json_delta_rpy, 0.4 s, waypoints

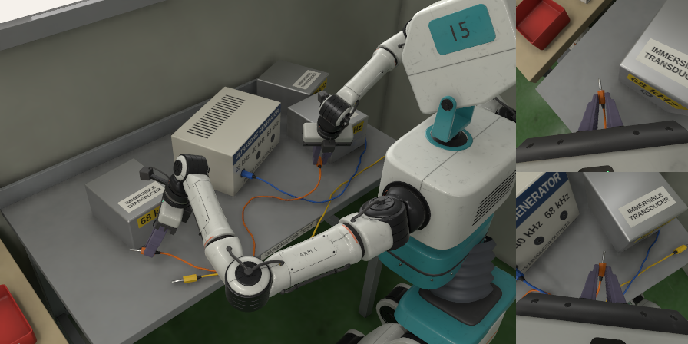R 425 -6 924, 32 -24 -92, -66 -75 -3, 16. L 485 542 918, 24 38 -89, 71 -69 -10, 15. Base. Camera -346 981 1919, 55 -53 -64, -69 -72 0

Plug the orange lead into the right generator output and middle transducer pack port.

{"right": {"position": {"x": 29.4, "y": 3.3, "z": -0.2}, "rotation": {"roll": 0.7, "pitch": -0.8, "yaw": 17.0}, "grip": 0.00}, "left": {"position": {"x": 4.1, "y": -24.7, "z": -0.5}, "rotation": {"roll": 1.3, "pitch": 1.5, "yaw": -12.9}, "grip": 0.00}}
